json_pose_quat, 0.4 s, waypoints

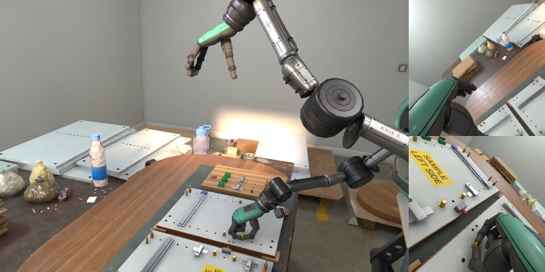R 503 76 206, 5 3 -100, 90 43 5, 0, tips 17 35 105, 19 55 107, 7 44 65, -10 42 58, -21 41 53. L 597 143 767, 0 0 -100, -100 0 0, 96, tips 15 12 123, 21 -106 124, 4 -106 125, -13 -107 122, -28 -104 102. Base. Camera 247 919 884, 41 -85 -33, -90 -44 2
{"right": {"position": [0.503, 0.076, 0.206], "rotation": [0.013, 0.534, 0.845, 0.023], "gripper": 0.000, "thumb": [0.017, 0.035, 0.105], "index": [0.019, 0.055, 0.107], "middle": [0.007, 0.044, 0.065], "ring": [-0.010, 0.042, 0.058], "little": [-0.021, 0.041, 0.053]}, "left": {"position": [0.597, 0.143, 0.767], "rotation": [0.002, 0.708, -0.707, -0.001], "gripper": 0.096, "thumb": [0.015, 0.012, 0.123], "index": [0.021, -0.106, 0.124], "middle": [0.004, -0.106, 0.125], "ring": [-0.013, -0.107, 0.122], "little": [-0.028, -0.104, 0.102]}, "base": [0.000, 0.000, 0.000]}

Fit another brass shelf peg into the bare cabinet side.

{"right": {"position": [0.503, 0.076, 0.207], "rotation": [0.016, 0.535, 0.844, 0.021], "gripper": 0.004, "thumb": [0.017, 0.032, 0.105], "index": [0.019, 0.059, 0.107], "little": [-0.021, 0.040, 0.054]}, "left": {"position": [0.597, 0.143, 0.768], "rotation": [0.001, 0.708, -0.707, 0.000]}}
